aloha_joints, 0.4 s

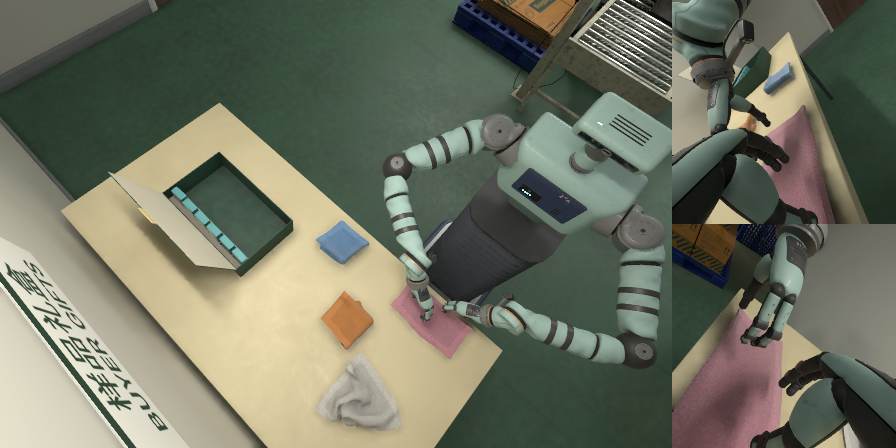R joints 69 47 -67 91 96 -52 1, 534 -62 65, 2 3 -100, 40 91 4, 55, tips 12 6 105, 18 73 106, 3 73 106. L joints 72 50 -76 106 84 -47 18, 470 37 65, 2 -4 -100, -39 92 -4, 55, tips 13 -5 105, 18 -73 105, 4 -73 105. Torso joints 237. Base. Camera 964 -148 1257, -35 -23 -91, -68 73 7
[1.262, 0.878, -1.321, 1.850, 1.459, -0.818, 0.319, 0.69, 0.013, -0.005, 0.105, 0.018, -0.073, 0.105, 0.004, -0.073, 0.105, 1.201, 0.821, -1.168, 1.592, 1.677, -0.910, 0.017, 0.68, 0.012, 0.006, 0.105, 0.018, 0.073, 0.106, 0.003, 0.073, 0.106, 0.237, 0.000, 0.000, 0.000]

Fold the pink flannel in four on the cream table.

[1.297, 0.777, -1.322, 1.693, 1.770, -0.868, -0.102, 0.69, 0.012, -0.005, 0.104, 0.018, -0.073, 0.105, 0.004, -0.074, 0.105, 1.245, 0.659, -1.133, 1.344, 1.946, -1.075, -0.358, 0.69, 0.012, 0.006, 0.105, 0.017, 0.073, 0.106, 0.003, 0.073, 0.106, 0.237, 0.000, 0.000, 0.000]
